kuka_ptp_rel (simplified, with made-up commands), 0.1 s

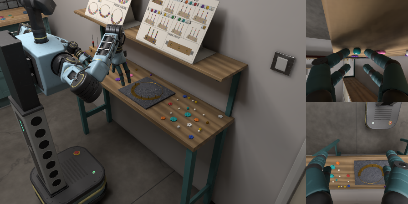R joints 66 110 -29 136 124 -109 -54, 251 -350 1071, 0 0 -100, 0 100 0, 112, tips 19 -66 131, 19 66 131, -19 66 131, -19 -66 131. L joints 52 81 -82 112 -40 31 5, 429 193 827, 29 -79 -54, 94 34 0, 28, tips 18 22 131, 19 -22 131, -19 -22 131, -19 21 131. Torso joints 636. Base. Camera -361 -1273 1706, 55 60 -58, 74 -67 1

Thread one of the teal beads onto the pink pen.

L: GRIP(17.5)
L: SET_thumb({thumb_x -0.1, thumb_y -2.5, thumb_z 0.0})
L: SET_index({index_x 0.0, index_y 5.0, index_z 0.0})
L: SET_middle({middle_x 0.0, middle_y 5.0, middle_z 0.0})
L: SET_ring({ring_x 0.0, ring_y -4.5, ring_z 0.0})
